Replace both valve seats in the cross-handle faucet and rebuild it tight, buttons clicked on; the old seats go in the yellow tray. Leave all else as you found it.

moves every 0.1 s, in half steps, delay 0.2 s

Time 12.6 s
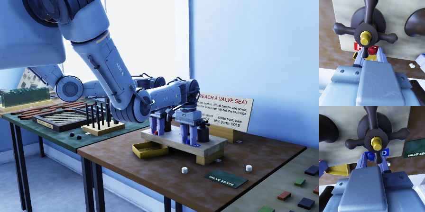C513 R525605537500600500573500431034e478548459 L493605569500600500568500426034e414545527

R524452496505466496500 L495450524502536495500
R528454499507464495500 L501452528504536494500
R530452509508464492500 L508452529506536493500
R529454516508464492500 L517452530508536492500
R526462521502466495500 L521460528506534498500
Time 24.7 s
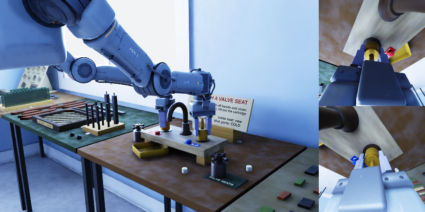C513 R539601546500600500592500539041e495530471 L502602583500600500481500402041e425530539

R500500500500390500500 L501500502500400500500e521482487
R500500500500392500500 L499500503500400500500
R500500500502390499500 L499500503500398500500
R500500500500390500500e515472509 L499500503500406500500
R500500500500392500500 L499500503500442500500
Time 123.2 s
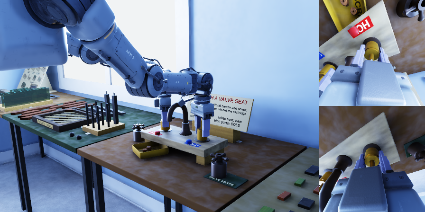C513 R539601546500600500542500409041e487533474 L502601583500600500493500600041e431512551

L500500500500500500500
hold
hold
hold
R498500501500500500511 L500500500500500500511
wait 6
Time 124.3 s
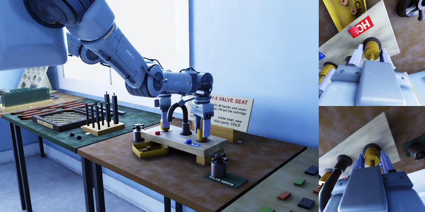C513 R539601546500600500542500409052e487533474 L502601583500600500493500600052e431512551

R502500499500470500500 L500500500500468500500e487522499
R502500499500426500500 L500500500500422500500
R501500497498398501500 L497500499500396500500e480542493
R499502498498392501500 L500498500500392500500
R500500500500390500500 L500502500500390500500
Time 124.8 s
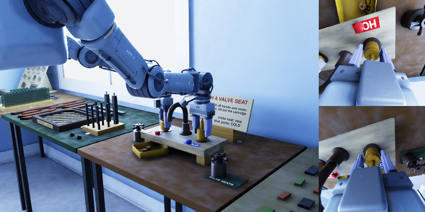C513 R539601546500600500579500438052e489534472 L502601583500600500447500585052e428518551

R500500500500390500500 L500500500500390500500
R502500499501392502500 L499500498500390500500
R500500500501392502500 L500500500500390500500
R500498500500390500500 L500500500500390500500
R500500500500390500500 L500500500501392502500
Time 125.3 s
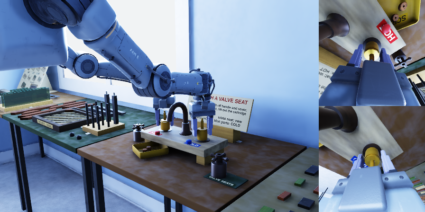C513 R539601546500600500593500537052e494532470 L502601583500600499400500497052e425528546

R501500502501392502500 L502500499501392502500
R500500500501392502500 L502500499500392500500
R500498500500392500500 L500500500500390500500
R500500500500392500500 L500502500501390502500
R500500500500390500500 L501500502503392501500
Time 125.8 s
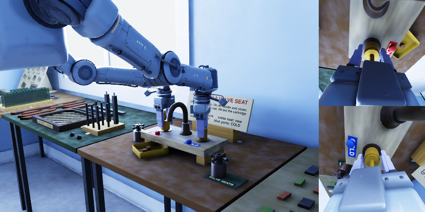C513 R539601546500600500514500599052e501523473 L502601583500600499453499412052e424533540

R502498499500390500500e510470513 L501498502502392499500
R500500500498392501500 L500500500500392500500
R500500500498392501500 L500502500500392500500
R501498502501390502500e501484508 L501500502501390502500
R500500500501390502500e502500499 L500500500500392500500
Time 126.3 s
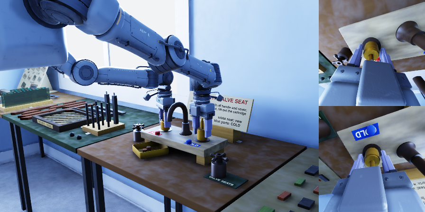C513 R539601546500600499422501562052e503513477 L502601583500600500553500415052e427531536

R499502498500420500500 L499498498500420500500e524476494
R498500501500464500500 L497500499501464502500
hold
R500500500500500500478 L501500502500502500478
hold
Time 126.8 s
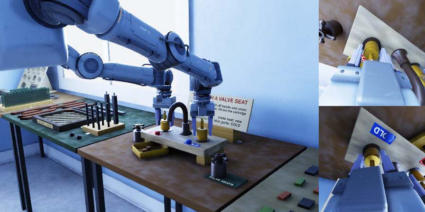C513 R539601546500600500400500509052e504513477 L502601583500600500591500458052e432526535

hold
L500500500500500500500
hold
hold
hold
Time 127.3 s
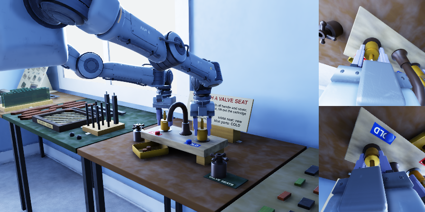C513 R539601546500600500400500509041e504513477 L502601583500600500590500457041e432526535

R500500500500528500500 L500500500500530500500
R500500500500574500500 L500500500500574500500
R500500500500602500500 L500500500500602500500
R500500500500610500500e493534483 L500500500500608500500
R500500500500610500500 L500500500500610500500
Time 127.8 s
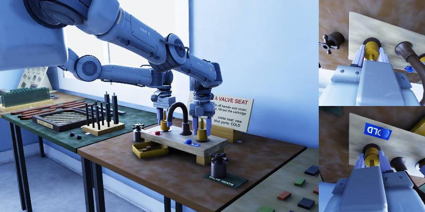C513 R539601546500600500410500544041e504514477 L502601583500600500569500428041e430529535

R500500500500610500500 L500500500500610500500
R500500500500610500500 L500500500500610500500
R500500500499610498500 L500500500500610500500
R500500500499610498500 L500500500500610500500
R500500500500610500500 L500500500500610500500
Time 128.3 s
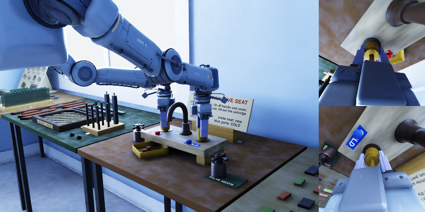C513 R539601546500600500504500600041e499525472 L502601583500600500462500407041e424533539

R500500500500610500500 L500500500500608500500
R500500500499610498500 L500500500500610500500
R500500500500610500500 L500500500500610500500
R500500500500610500500 L500500500500610500500
R500500500500608500500 L500500500500608500500e512466523
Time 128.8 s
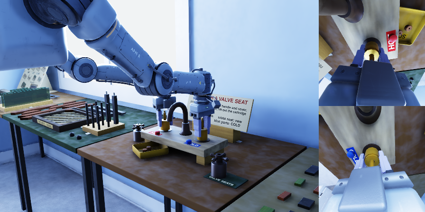C513 R539601546500600500589500546041e493533470 L502601583500600500401500487041e424528545

R500500500500608500500 L500500500500608500500
R500500500500610500500 L502500499500610500500
R500500500500610500500 L502500499500610500500e516464513
R500500500500610500500 L502500499500610500500
R500500500500610500500e488480527 L502500499500608500500
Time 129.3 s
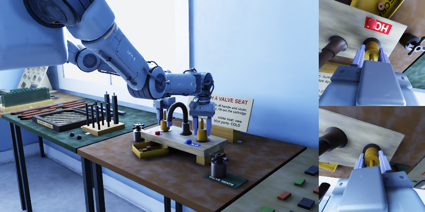C513 R539601546500600500585500447041e488534472 L502601583500600500439500579041e428518551

R500500500500580500500 L502500499500580500500
R500500500500536500500 L502500499500536500500
L502500499500508500500
hold
R500500500500498500511 L502500499500498500511
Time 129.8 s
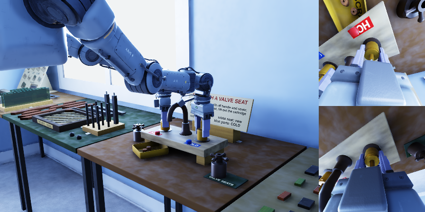C513 R539601546500600500541500409041e486531476 L502601583500600500492500600041e430514552

hold
hold
hold
L500500500
L500500500500500500500
hold
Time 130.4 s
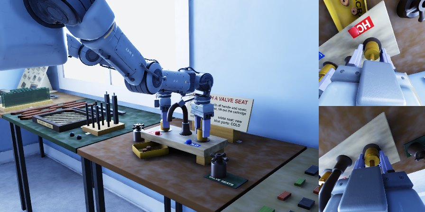C513 R539601546500600500542500409052e486531476 L502601583500600500492500600052e431514551

R500500500500474500500 L500500500500470500500
R500500500500434500500 L500500500500426500500
R499502498500410500500 L500500500500398500500e485530495
R499500498500404500500 L500502500500392500500
R500500500500402500500 L500502500500390500500
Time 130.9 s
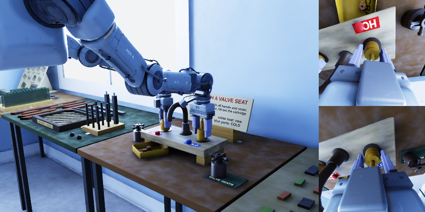C513 R539602546500600500575500434052e487533473 L502601583500600500448500585052e429517551

R503500501500402500500 L500500500500390500500
R500500500500402500500 L500500500500390500500
R500500500500404500500 L500500500500390500500e486540473
R500500500500404500500 L500500500500390500500
R500498500500402500500 L499500498500392500500
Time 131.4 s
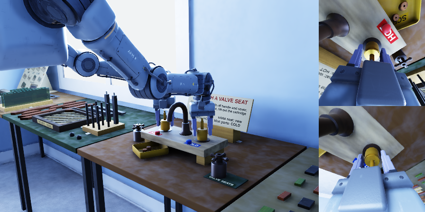C513 R539602546500600500599500513052e490534471 L502601583500600500400500507052e426525548

R500500500501402502500 L500500500501392502500
R500500500501404502500 L500500500501392502500
R502500499500404500500 L503500501500390500500
R501498502500404500500 L500502500500392500500
R500500500500428500500 L500500500500392500500
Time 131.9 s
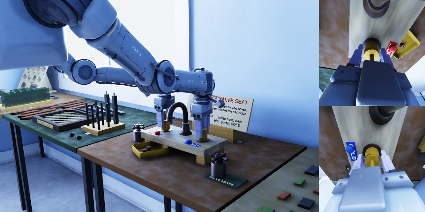C513 R539602546500600500540500591052e497529471 L502601583500600499453499412052e424532540

R500500500500468500500 L500498500501392502500
L500500500501390502500
L500500500503390501500
L501500502502390499500
L500500500500392500500
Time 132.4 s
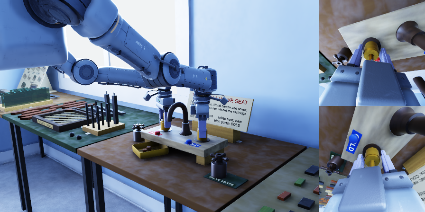C513 R539602546500600500508500600052e499526472 L502601583500600500543500410052e427532537

L498500501500420500500
L500498500500464500500
hold
R500500500500500500478 L500500500501502502478
hold
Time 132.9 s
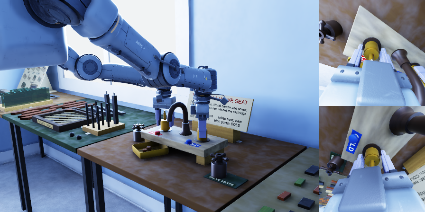C513 R539602546500600500509500600052e499526472 L502601583500600500591500458052e431528535

hold
hold
hold
hold
hold
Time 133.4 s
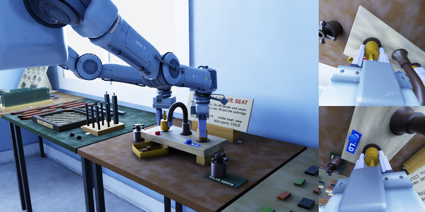C513 R539602546500600500509500600041e499526472 L502601583500600500590500457041e431527535

R500500500500528500500 L500500500500526500500
R500500500500572500500e480526493 L503500501499568498500
R500500500500600500500 L503500501499592498500
R500500500500606500500 L502500499500600500500
R500500500500608500500 L502500499500602500500
R500500500500608500500 L502500499500602500500
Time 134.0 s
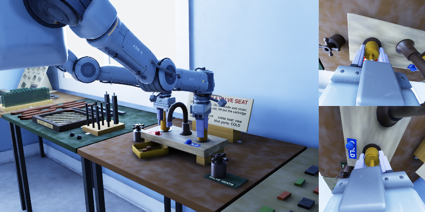C513 R539602546500600500560500580041e494531470 L502601583500600500557500418041e427531536

R500500500500580500500 L502500499500602500500
R500500500500536500500 L502500499500600500500
L502500499500600500500
L502500499500600500500
R500500500500514500500 L502500499500586500500e501492513
